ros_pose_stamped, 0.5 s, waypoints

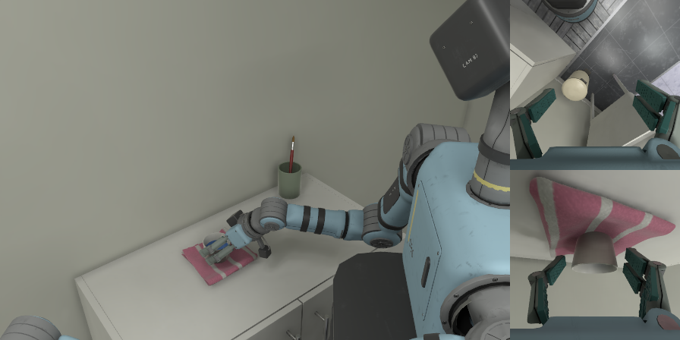R 477 -412 46, 64 -29 -71, 41 91 0, 95. L 552 212 190, 0 0 -100, 0 100 0, 120. Camera 246 520 871, 12 -84 -53, -99 -13 -2
right_pose: {position: {x: 0.4775, y: -0.4124, z: 0.0460}, orientation: {x: 0.196, y: 0.903, z: -0.080, w: 0.373}}
right_gripper: {position: 0.0946}
left_pose: {position: {x: 0.5524, y: 0.2117, z: 0.1904}, orientation: {x: 0.000, y: -1.000, z: 0.000, w: 0.001}}
left_gripper: {position: 0.1200}

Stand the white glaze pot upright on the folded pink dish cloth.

right_pose: {position: {x: 0.4402, y: -0.3961, z: 0.1420}, orientation: {x: 0.195, y: 0.904, z: -0.080, w: 0.373}}
left_pose: {position: {x: 0.5522, y: 0.2117, z: 0.1908}, orientation: {x: 0.000, y: -1.000, z: 0.000, w: 0.000}}
